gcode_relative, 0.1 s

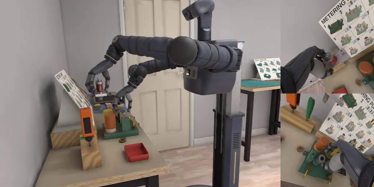R 507 -33 127, 1 5 -100, 100 -7 1, 36, tips 14 20 124, 24 72 125, 6 71 125, -10 41 60, -21 40 54. L 625 107 272, 0 0 -100, -100 -1 0, 38, tips 16 -20 125, 21 -73 125, 4 -74 125, -12 -73 122, -28 -70 109. Base. Camera 644 989 426, -22 -95 -20, -97 23 -5

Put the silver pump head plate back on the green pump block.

T1 G91 G1 X0.1 Y-9.2 Z9.9 A3.8 B-0.1 C0.2 S70.8
T1 M100 (thumb) -0.2 -8.0 0.0
T1 M100 (index) 0.1 8.3 -0.2
T1 M100 (middle) 0.0 8.5 0.1
T1 M100 (ring) 0.0 -1.2 2.1
T2 G91 G1 X0.0 Y0.0 Z0.0 A0.0 B0.0 C0.0 S23.3
